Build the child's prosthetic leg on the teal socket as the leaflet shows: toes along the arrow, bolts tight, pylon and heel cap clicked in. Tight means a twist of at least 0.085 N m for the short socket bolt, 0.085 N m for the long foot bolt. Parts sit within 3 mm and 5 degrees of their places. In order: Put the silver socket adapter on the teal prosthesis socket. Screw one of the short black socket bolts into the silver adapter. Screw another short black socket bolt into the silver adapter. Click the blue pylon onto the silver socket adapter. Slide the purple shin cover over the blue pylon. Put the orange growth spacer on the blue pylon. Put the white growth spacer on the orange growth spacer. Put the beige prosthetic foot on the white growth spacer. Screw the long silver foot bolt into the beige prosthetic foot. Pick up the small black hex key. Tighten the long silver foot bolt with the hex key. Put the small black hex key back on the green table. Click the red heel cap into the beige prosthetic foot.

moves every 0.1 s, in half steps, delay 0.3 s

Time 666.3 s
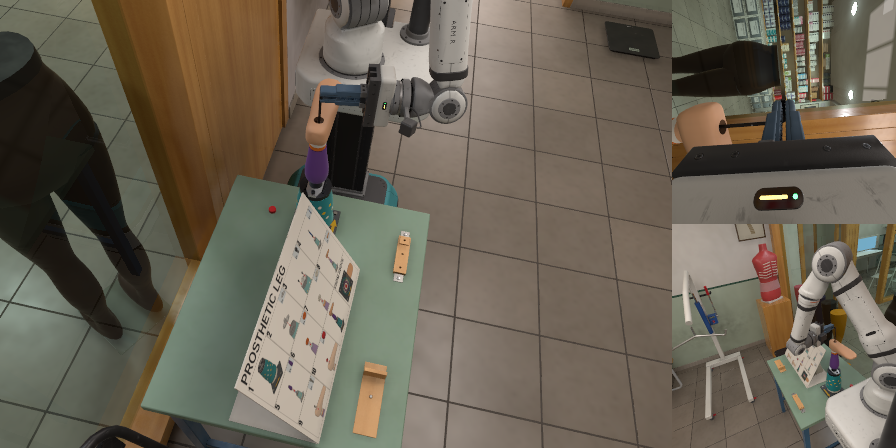C556 R500661427400500501500400500004e543576462

hold
hold
hold
hold
hold
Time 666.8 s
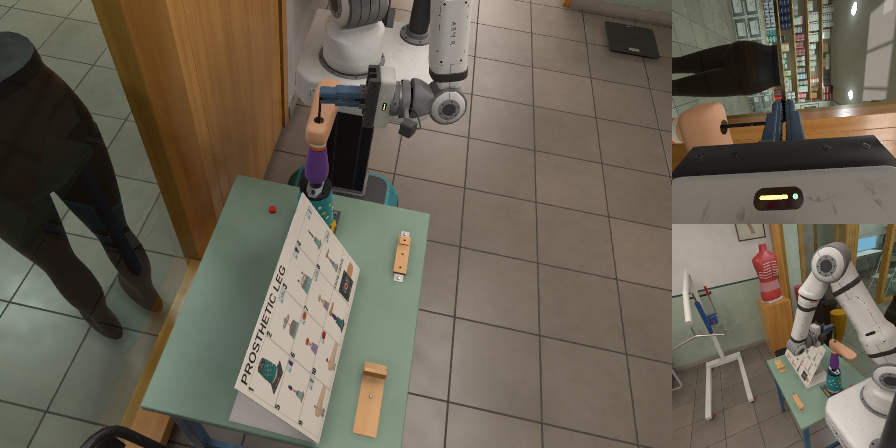C556 R500661427400500501500400500004e543576461

R500498502
hold
R498496500
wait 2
R500502500
R500506500
R500506500
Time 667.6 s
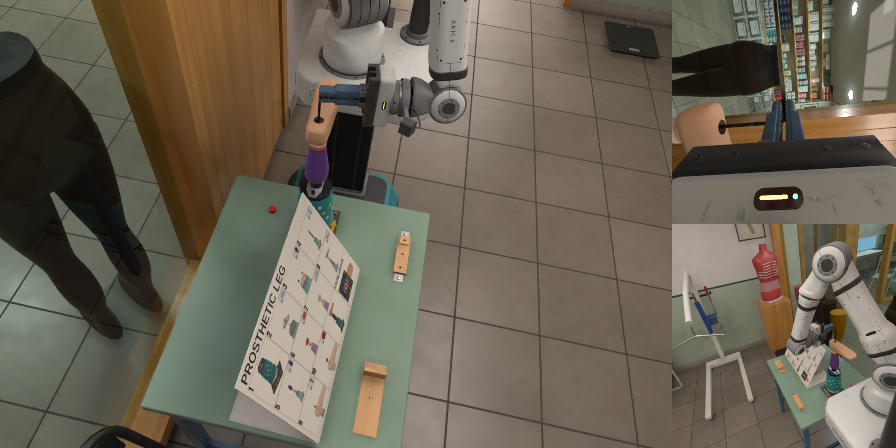C556 R500661427400500501500400500004e543575462

R500506500
R500500500
hold
hold
hold
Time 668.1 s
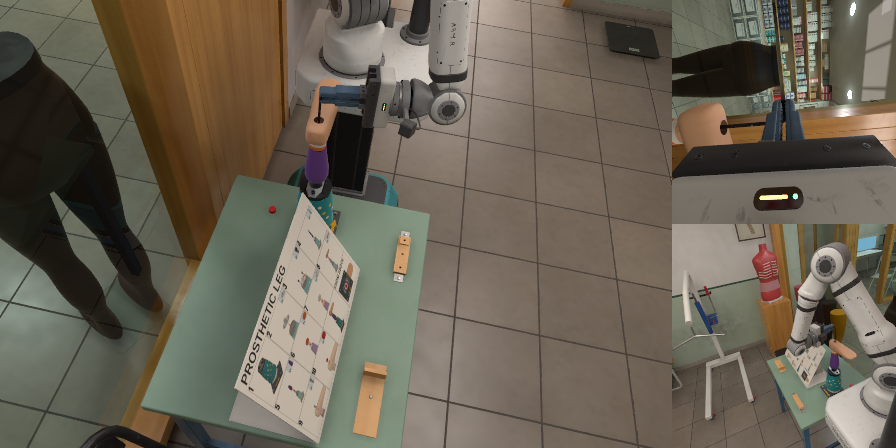C556 R500661427400499501501400500004e543576461

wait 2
R500498500
hold
R499496502
R498496500500500502500
R500500500
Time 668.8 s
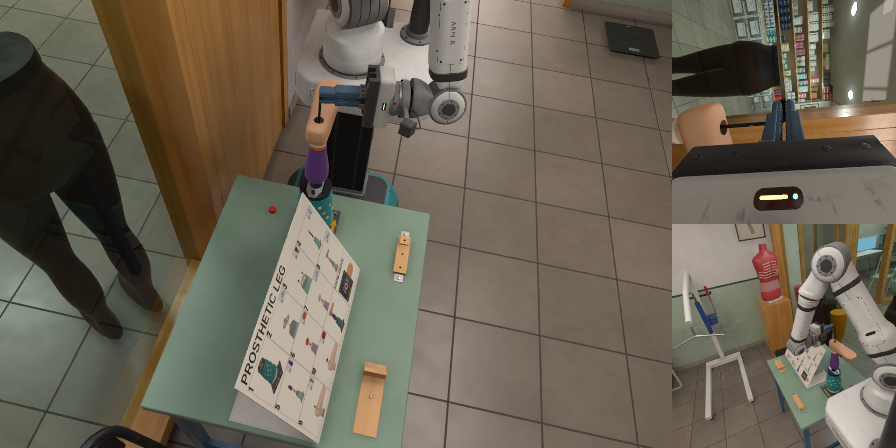C556 R500661426400500501500400500004e543576462

R500504500
R500504500
R500504500
R500506500
R500500500
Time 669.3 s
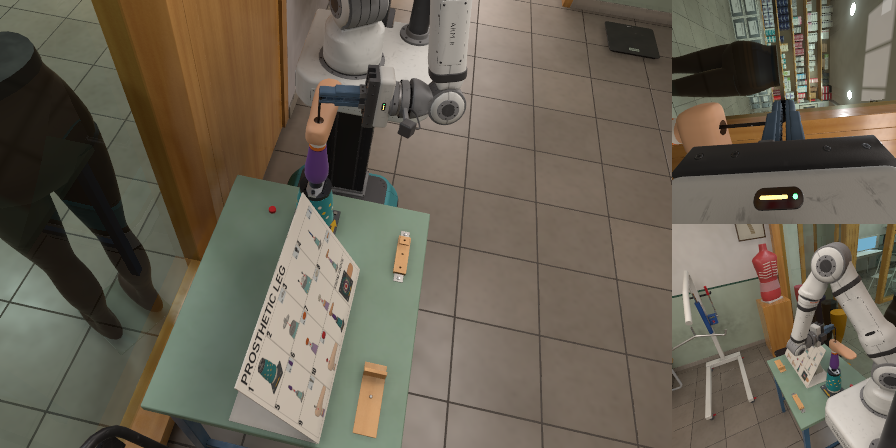C556 R500661427400499501501400500004e543576461

hold
hold
hold
hold
hold
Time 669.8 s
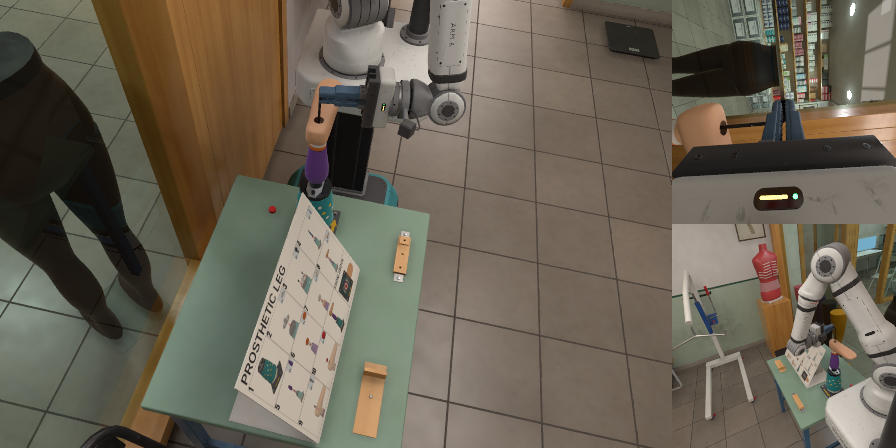C556 R500661427400499501501400500004e543576461

hold
R500498500
R500496502
R500496502499502502500
R502496501
R502500500500500502500
hold
R500504502
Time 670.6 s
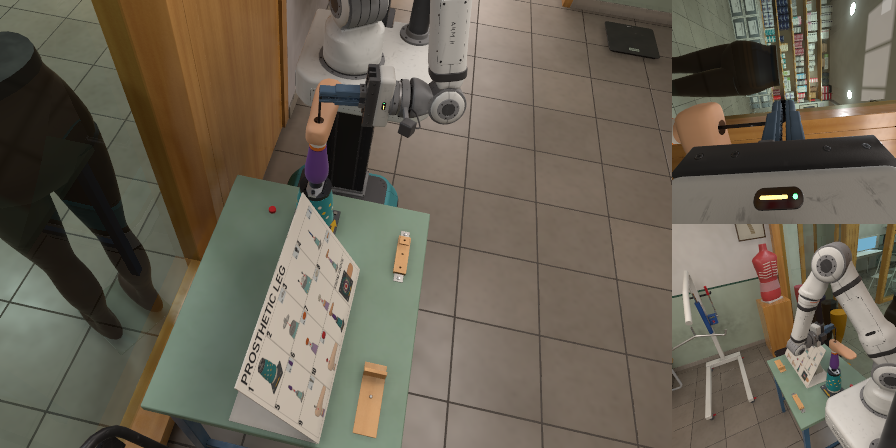C556 R500661427400498501502400501004e543576461

R500506500
R500506500
R500500500
hold
hold
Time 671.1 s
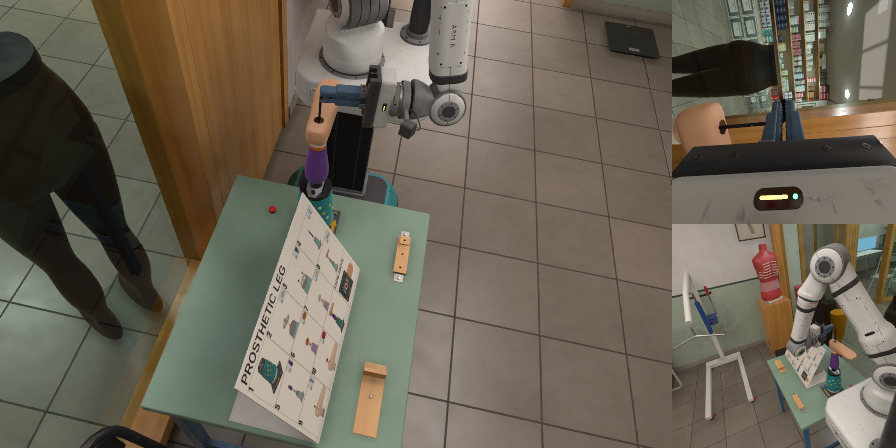C556 R500661427400497501503400500004e544577460

hold
hold
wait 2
R500498500500498500500
R500496500500494500500
R502496501500486500500
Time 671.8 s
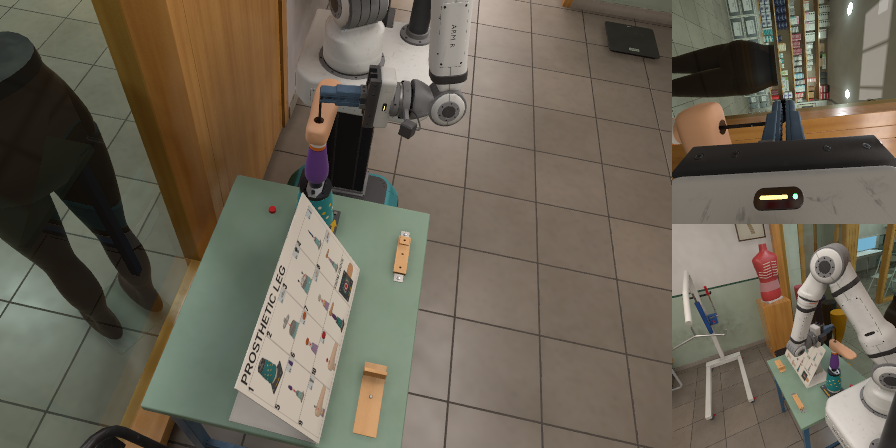C556 R500661427400497501503400500004e543576461

R502498501500480500500
R502500501500476500500
R504500499500478500500
R502502500500486500500
R501504498500492500500
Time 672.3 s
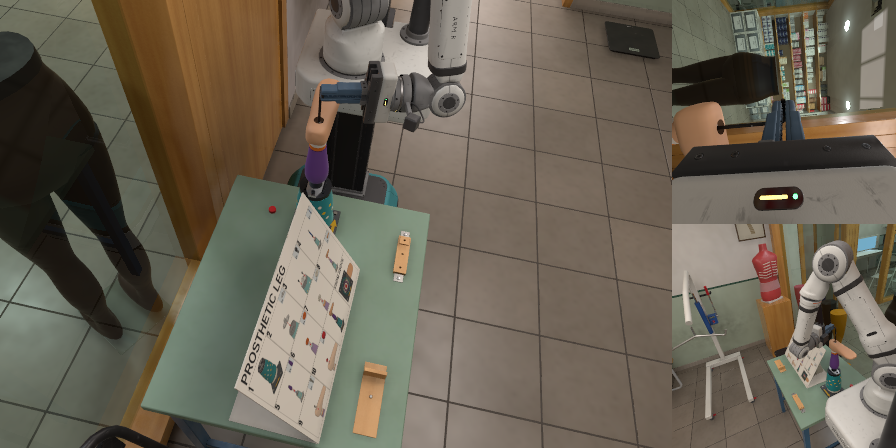C556 R501660427401497490503400501004e544575463

R500504498
R500504500
R500506502
R500500500
hold
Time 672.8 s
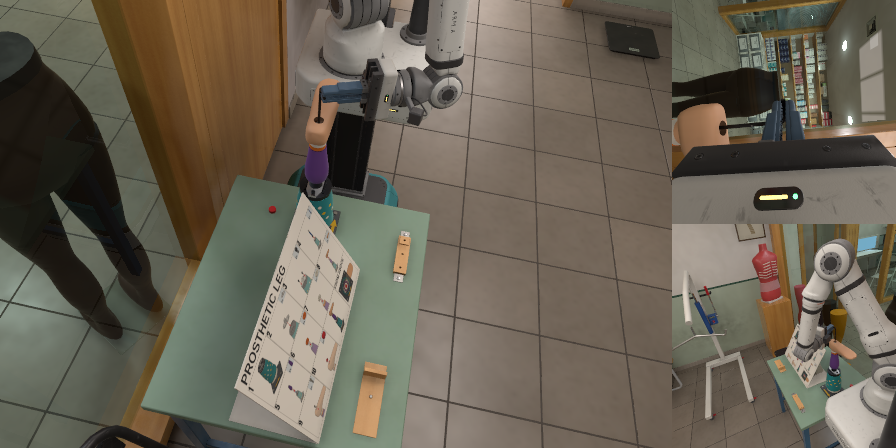C556 R501661427402497480503400501004e544574466

hold
hold
hold
hold
hold
R500498502500502500500
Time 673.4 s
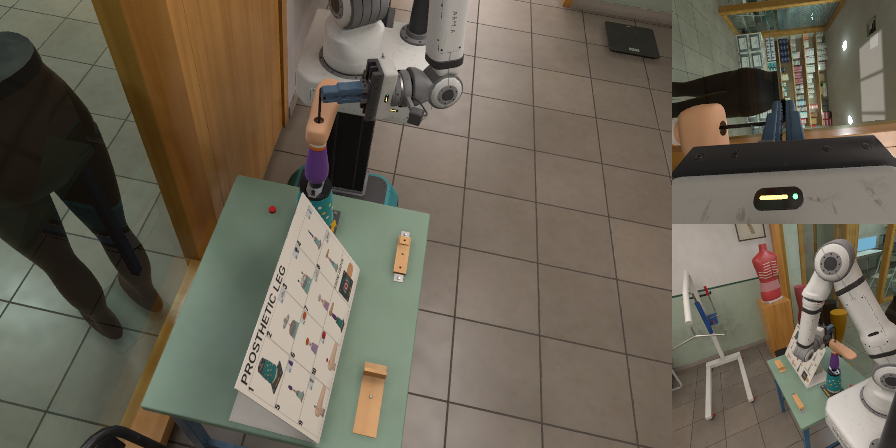C556 R501661427402497480503400501004e544574466

R499496502500504500500
R496496501500510500500
R496496501500516500500
R496498499500522500500
R494500499500526500500
R494500499499528502500
R494500501499528502500
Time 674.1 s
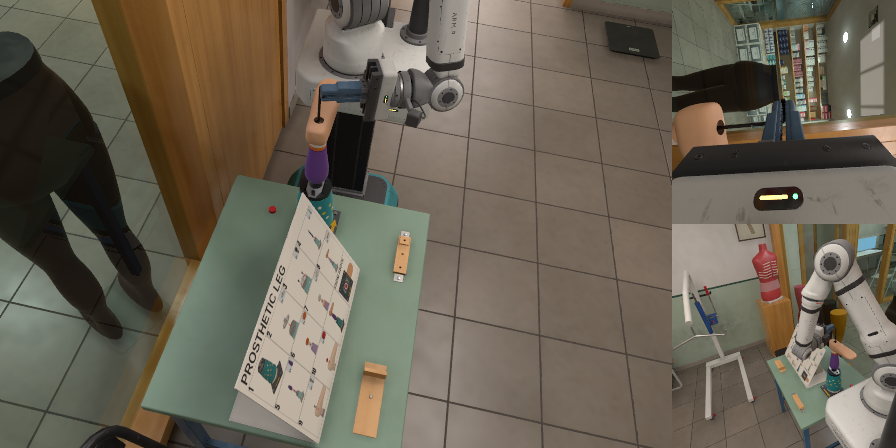C556 R501660427401497487503400501004e544574465

R496500501500526500500
R496498501500524500500
R498500500500518500500
R498502499500512502500
R498504500500506500500
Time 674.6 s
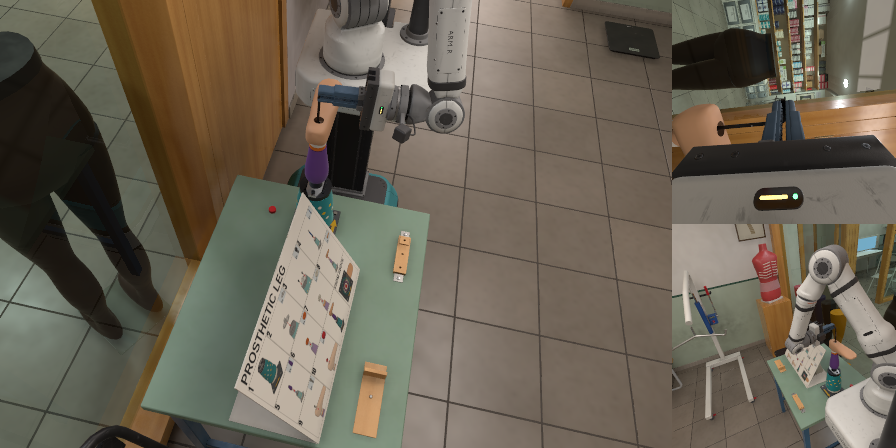C556 R499660427401497512503400500004e542578458

R500504500500502500500
R500504500
R500500500
hold
hold
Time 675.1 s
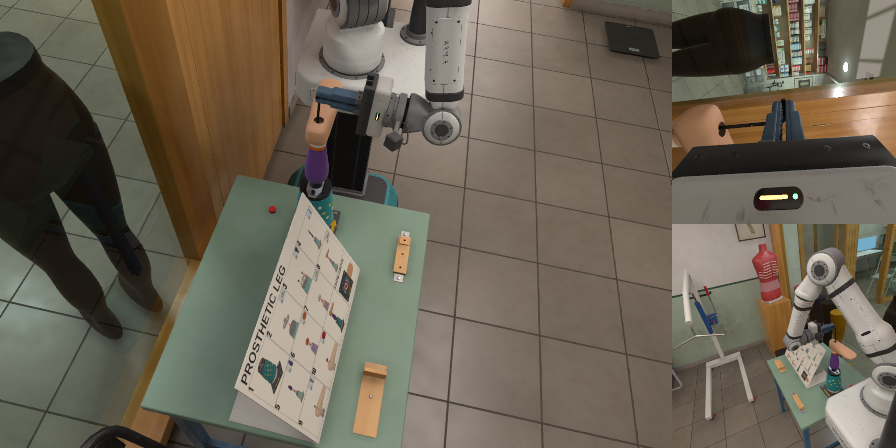C556 R499661427403496522504400500004e541580455

hold
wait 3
R500498500
R500498500500498500500
R502496500500492500500
R504496501500484500500
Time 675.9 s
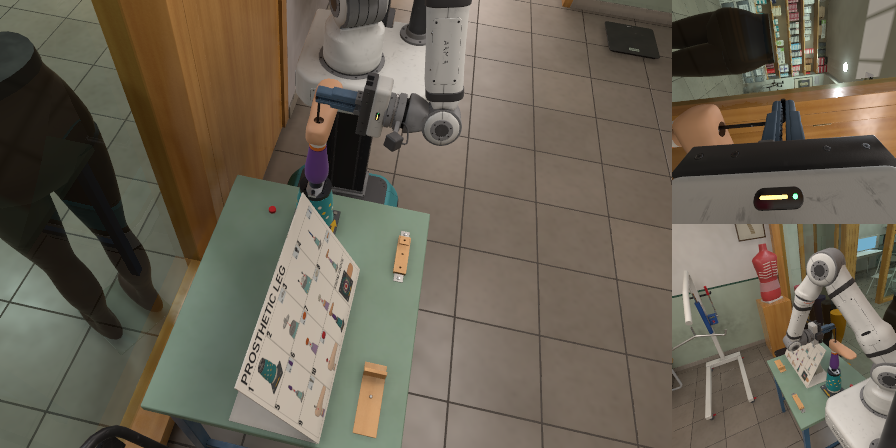C556 R499661427403496522504400500004e541580455

R506498501500480500500
R506500499500478500500
R504502499500480500500
R502502500500486500500
R502502500
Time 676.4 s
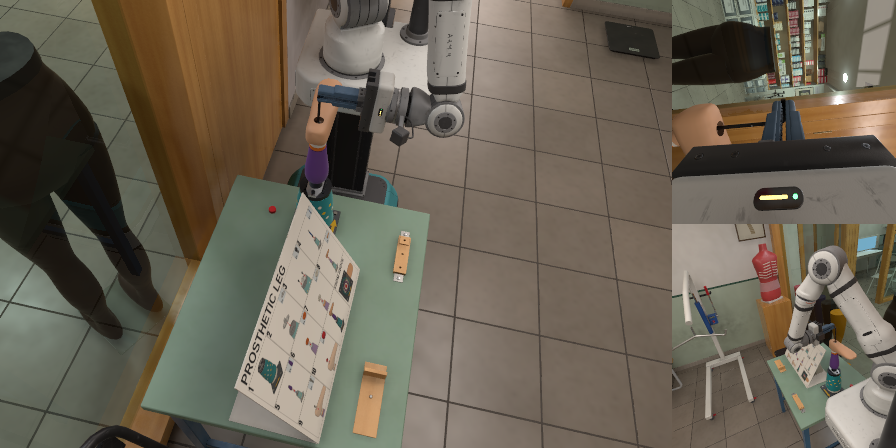C556 R499660427401496512504400500004e542578458

R500504500
R500506500
R500506500
R500500500
hold
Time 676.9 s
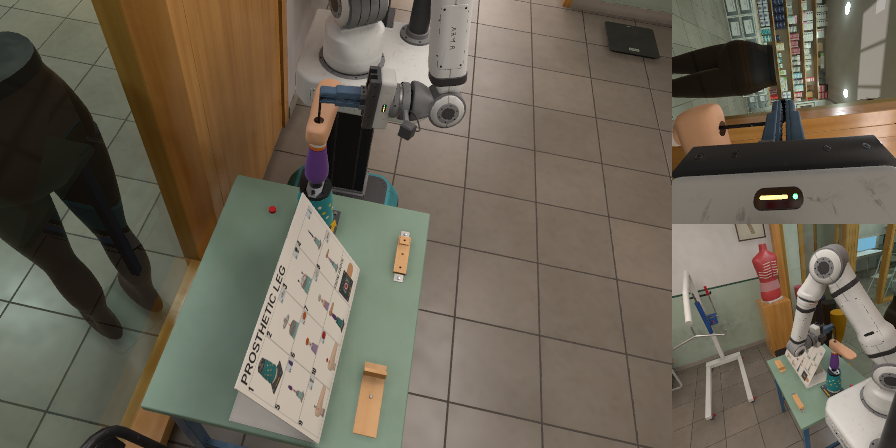C556 R500661426400496502504400500004e544577460

hold
hold
hold
hold
hold
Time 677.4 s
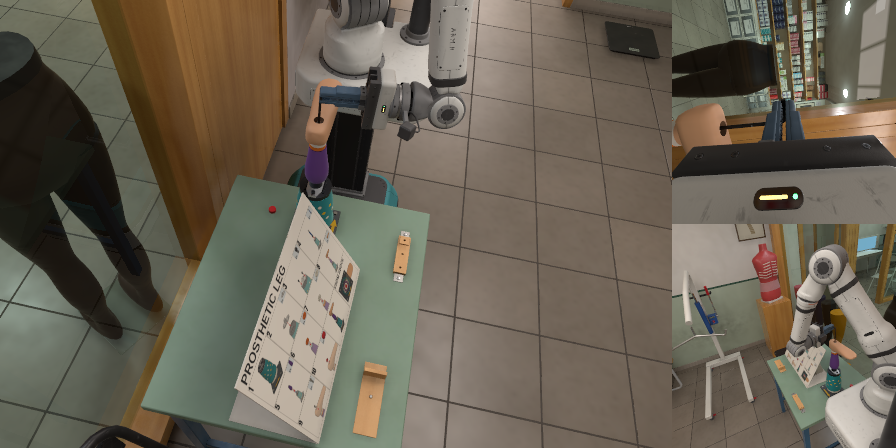C556 R500661427400496502504400500004e544577459

R500498500
hold
R499496502
R499496502500498500500
R499498502
hold
R500504500
R500506500
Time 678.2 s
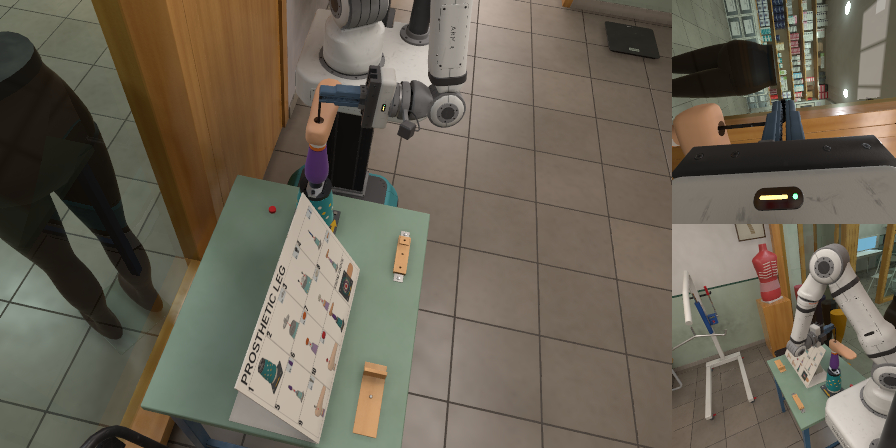C556 R500661427400496501504400500004e543577460

R500506500
R500500500
hold
hold
hold
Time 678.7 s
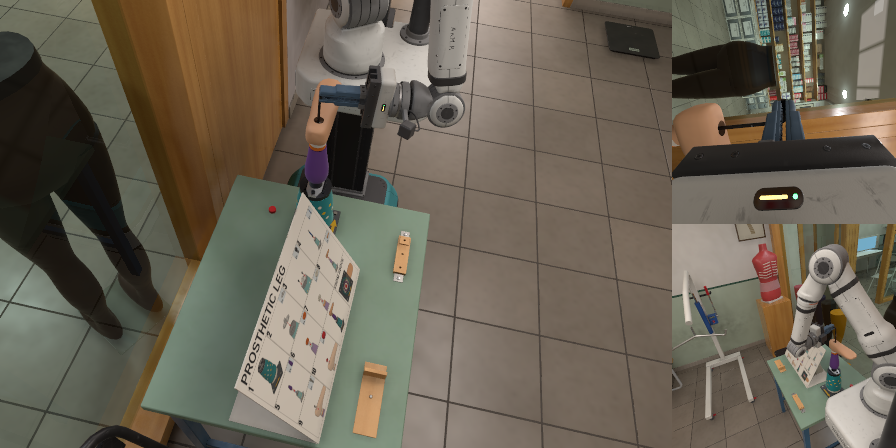C556 R500661427400495501505400500004e544577460

hold
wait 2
R500498500
hold
hold
R500500498
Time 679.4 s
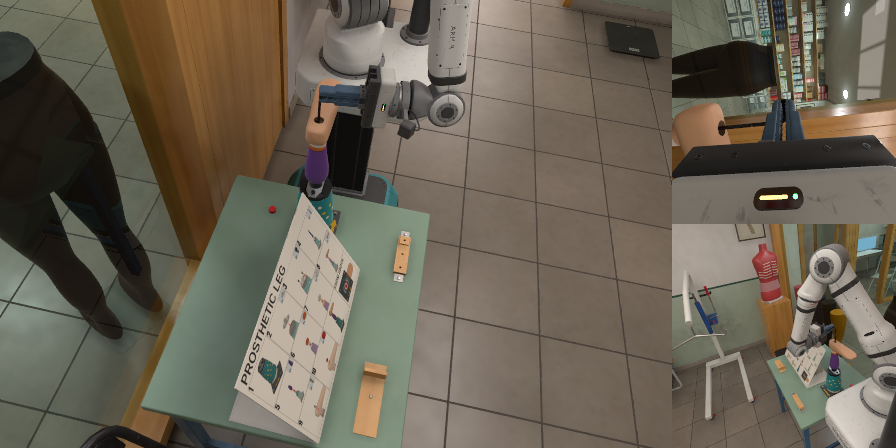C556 R500661427400496501504400500004e544577460

R500502498
R500506500
R500506500
R500500500
hold
hold
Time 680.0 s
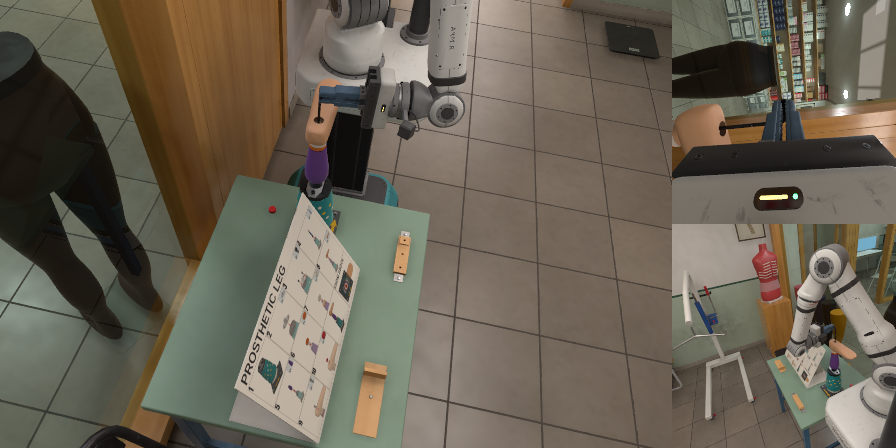C556 R500661427400496501504400501004e544577460

hold
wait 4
R500498502500502498500
R499496502500506498500
R496496501500514500500
R496496501500522502500
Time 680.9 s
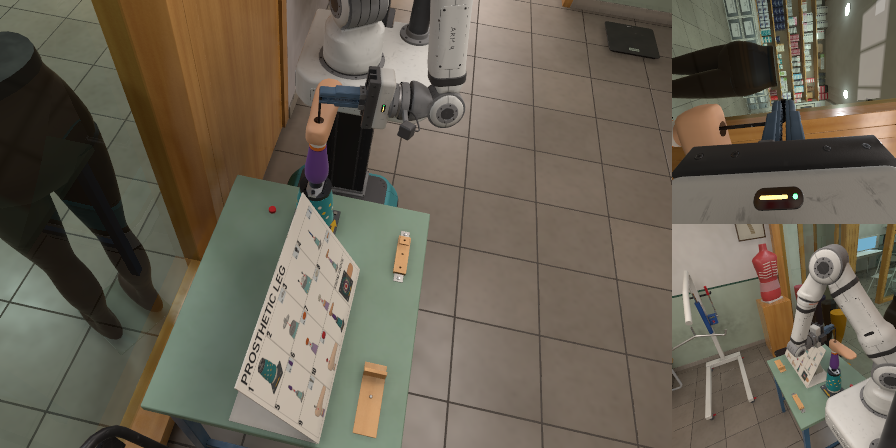C556 R500661427400496501504400500004e544577460

R496498499500526502500
R494500501500528500500
R495498503500530500500
R496498501500528502500
R496500501500528502500
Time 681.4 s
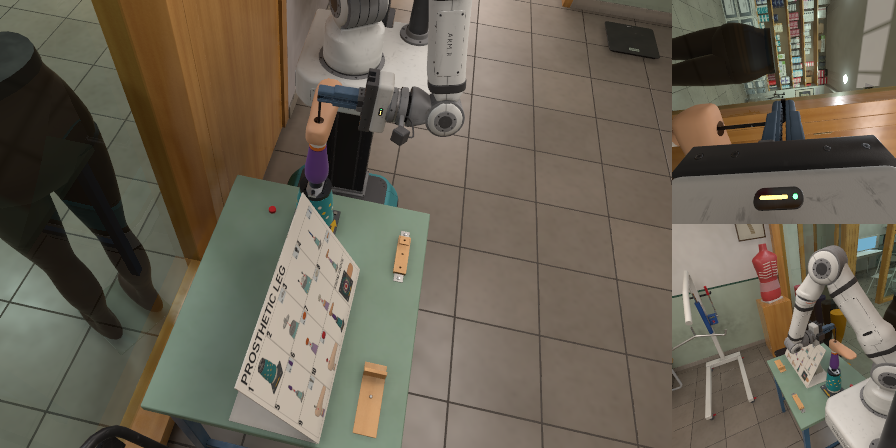C556 R499660427401496516504400500004e542578457

R496500501500524500500
R497502503500516500500
R499502502500508500500
R500504500
R500506500
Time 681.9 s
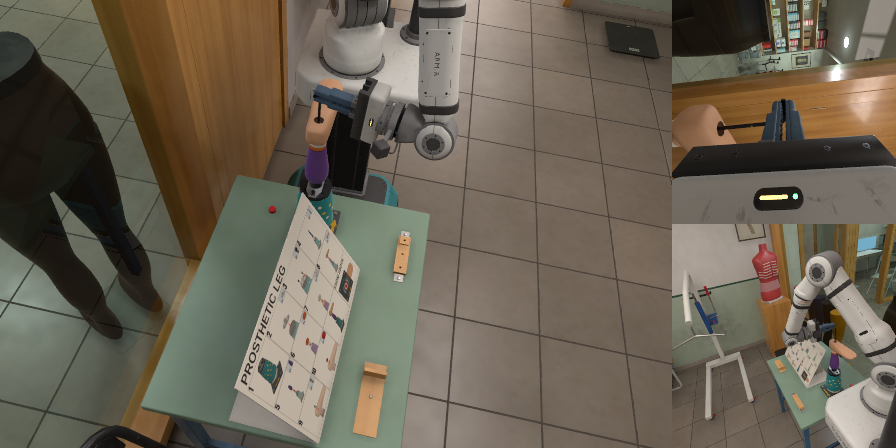C556 R498660427408496540504400499004e539582450

R500506500
R500500500
hold
hold
hold
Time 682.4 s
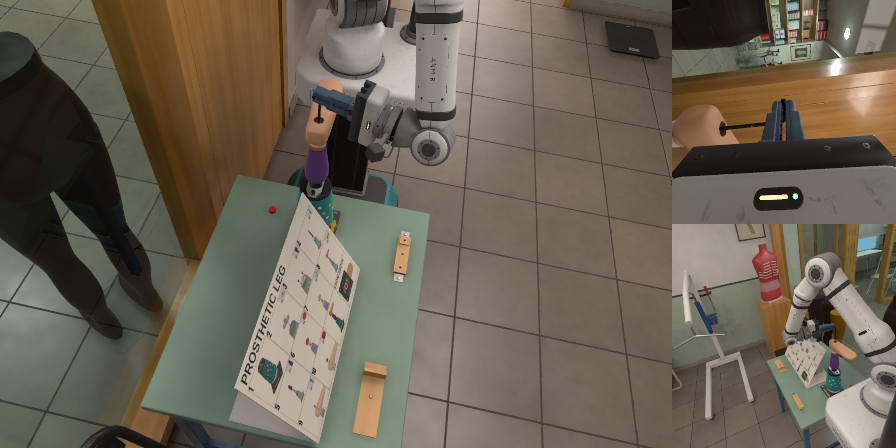C556 R498661427410495543504400498004e538583448

hold
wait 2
R502500500500494500500
R502500500500488500500
R504500499500486500500
R504500499500486500500
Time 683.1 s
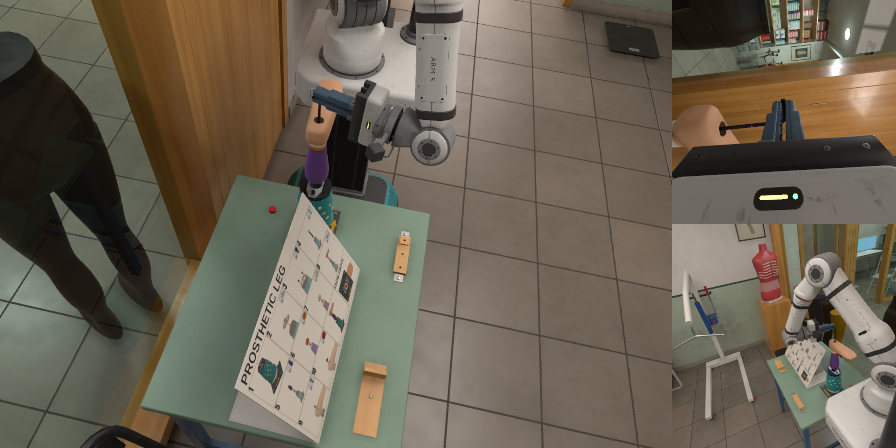C556 R498661427410496543504400499004e538583449

R504502499500484500500
R502500500500484500500
R502500500500484500500
R502502500500486500500
R504500499500486500500
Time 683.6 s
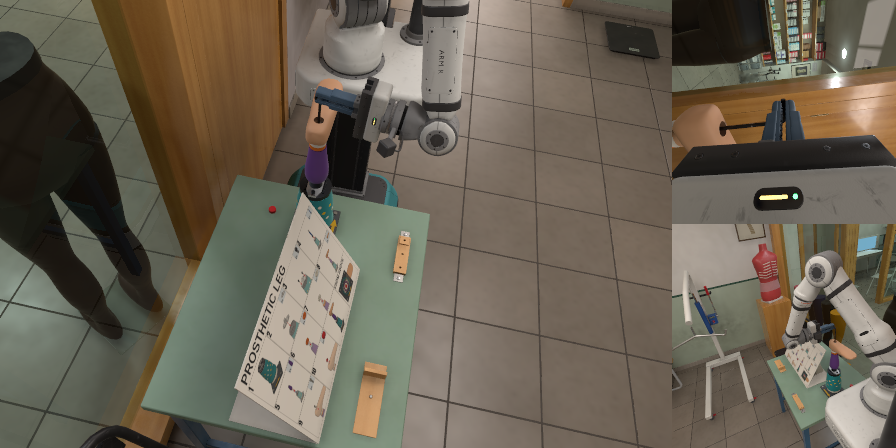C556 R499661427405495530505400499004e540582451

R504500499500484500500
R504500499500484500500
R502500501500484498500
R502502500500486498500
R504500499500486500500
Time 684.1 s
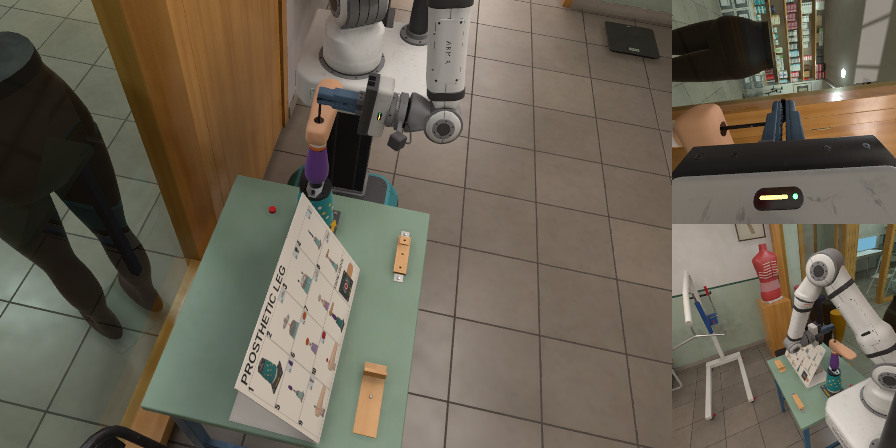C556 R499661427401495516505400500004e542580455

R504502499500484500500
R504500501500484500500
R502500501500484500500
R502502500500484500500
R504502499500484500500
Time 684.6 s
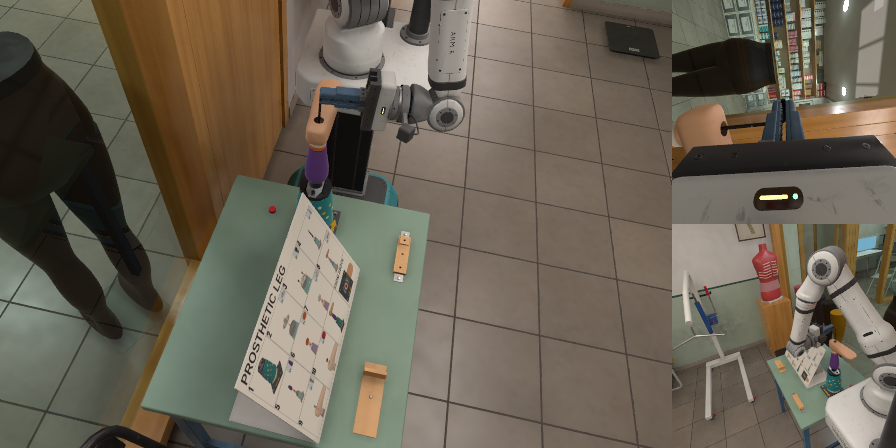C556 R500661427400495502505400501004e544578458

R504502499500484498500
R502500500500488498500
hold
R502502500
hold
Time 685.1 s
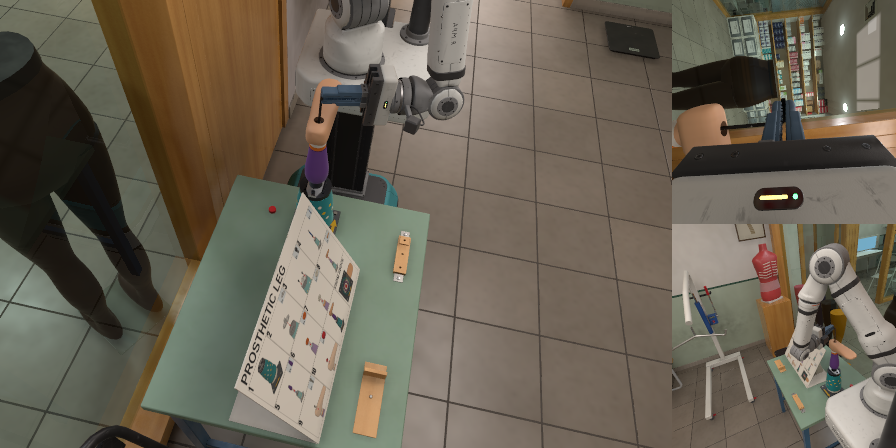C556 R501661427401495489505400501004e545576461

hold
hold
R498502500500500498500
R498500499501504498500
R496502499501508496500
R496502501499510496500
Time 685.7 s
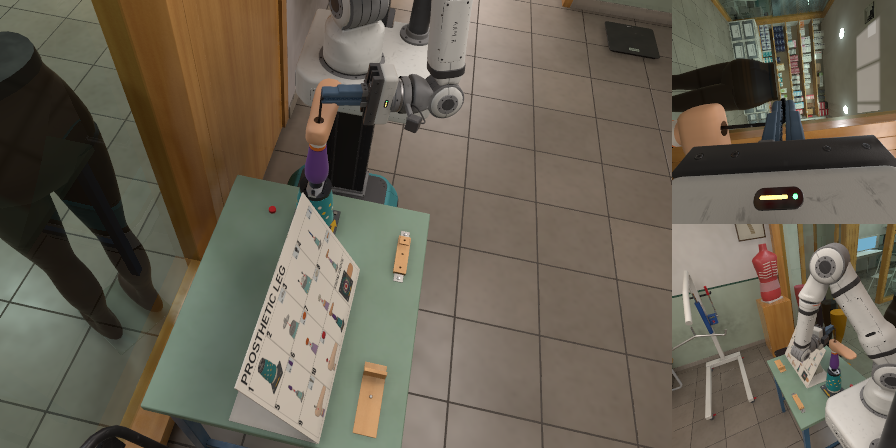C556 R501661427401495488505400501004e545576462

R496500501499510496500
R496500501499510496500
R496502501500508498500
hold
R498502500500502498500
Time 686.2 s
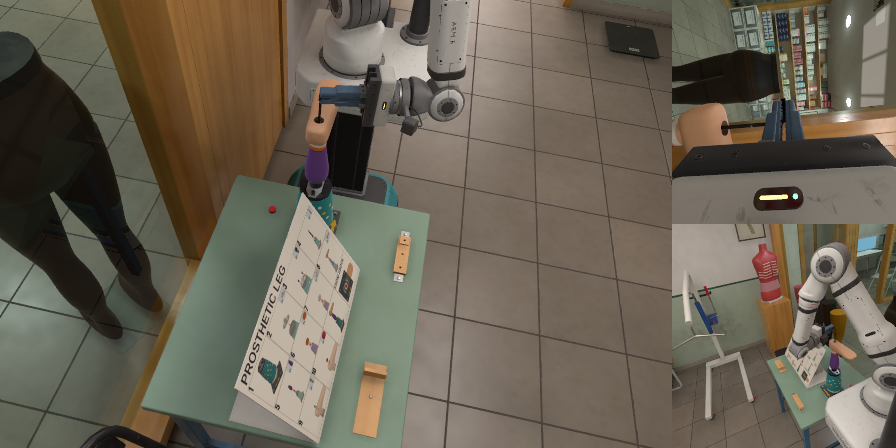C556 R500662427400498495502400501004e544576462

hold
hold
R500502500500500500500
hold
hold
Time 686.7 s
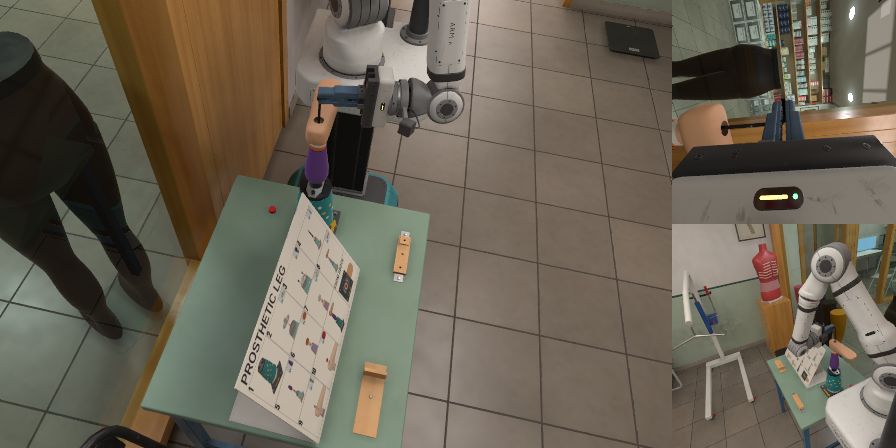C556 R499662427400499499501400501004e543576461

R500498500
R500498500500500500518
hold
hold
hold
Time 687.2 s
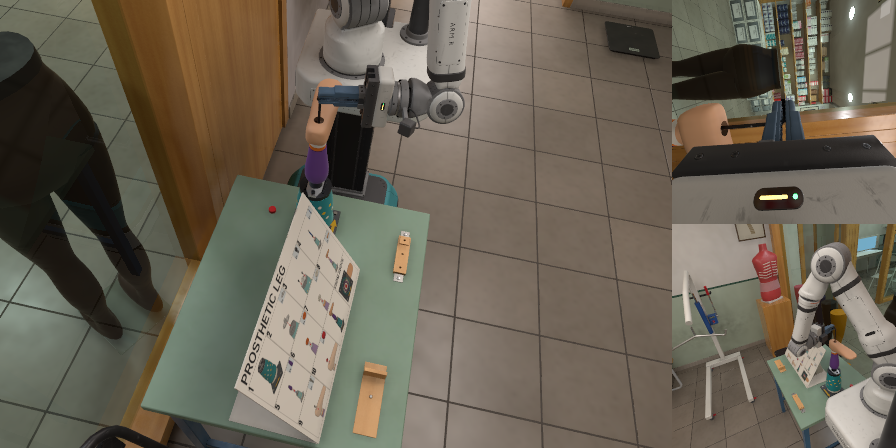C556 R499662427400499499501400501004e543576461

hold
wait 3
R511498502500500498500
R521498501500500492500
R523496501500502473500
R515492503499506453500
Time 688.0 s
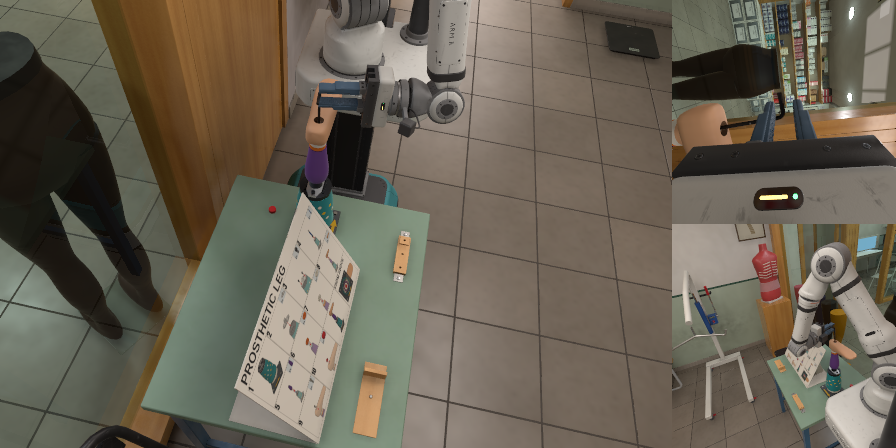C556 R499661427400499499501400501022e543576461

R503490505498508433500
R494490508497508420500
R489490507498510416500
R489492507498510414500
R493496504498510414500
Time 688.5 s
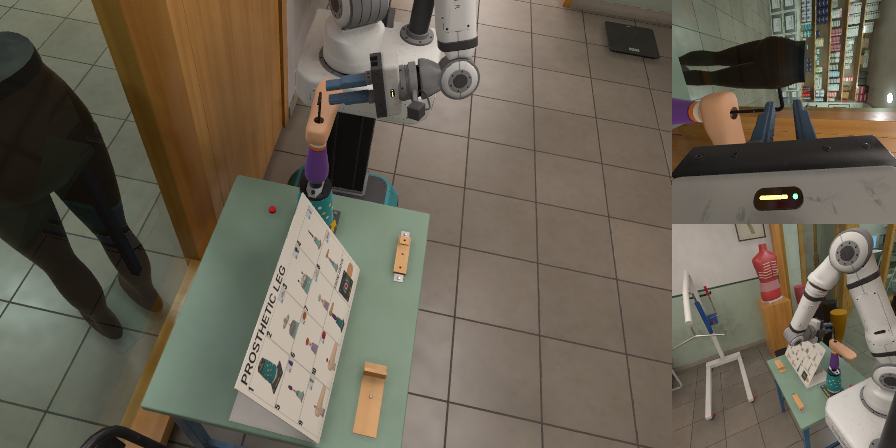C556 R504660427405531502469405502022e536567477

R493498504500510416500
R493500504501510418500
R495500503499510422500
R497498503499508438500
R498500500500504457500
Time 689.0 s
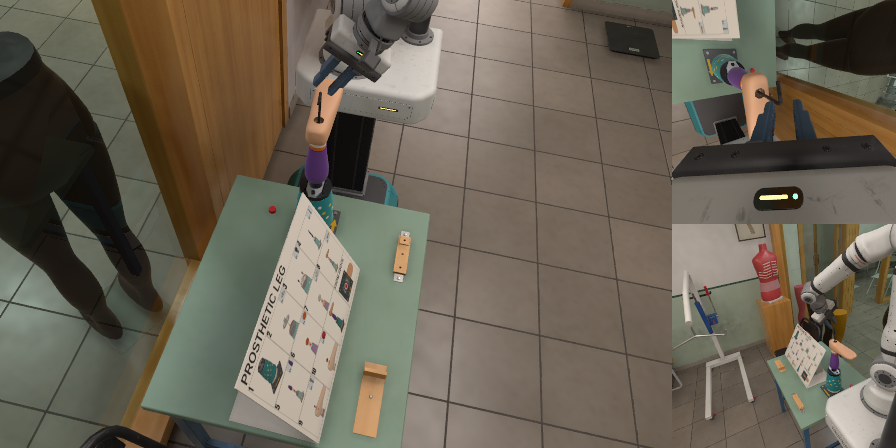C556 R501658428455589508412454510022e521561506

R502502500501502479500
R502500500501500494500
hold
R500500502
hold
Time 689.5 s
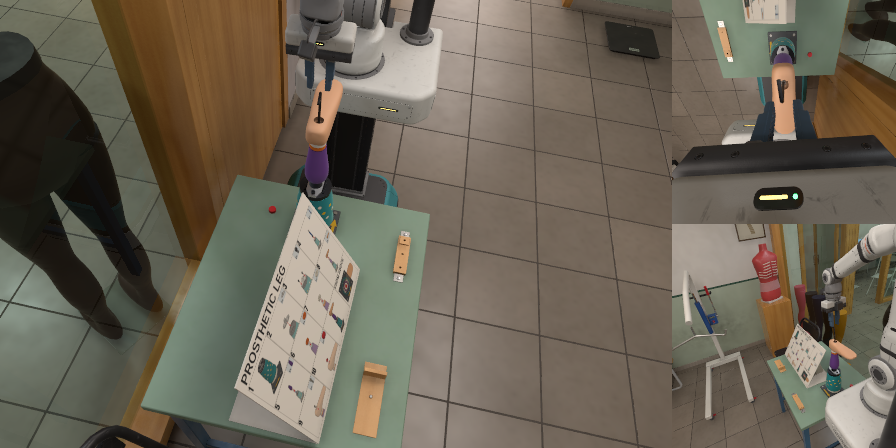C556 R500658428502600508401501516022e520561506

hold
R500504500500500500492
R500512502
R500524502
R500530502
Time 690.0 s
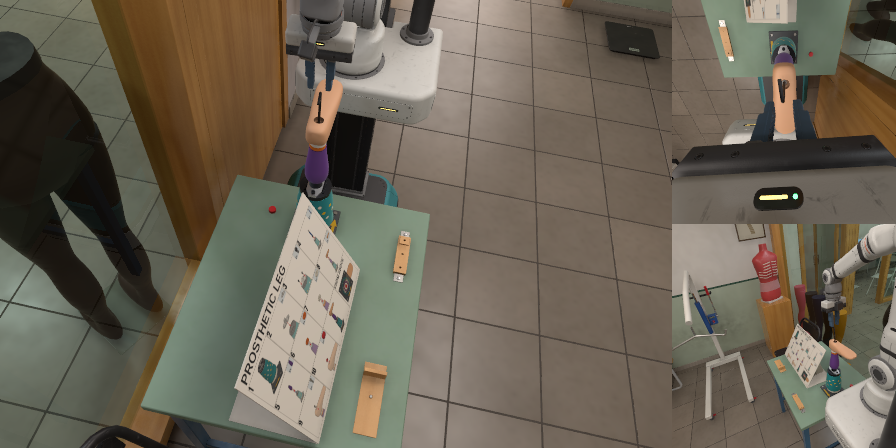C556 R500658428502600508401501516022e520561507

R500532502
R499528504
R500520502
R500510500
R500504500
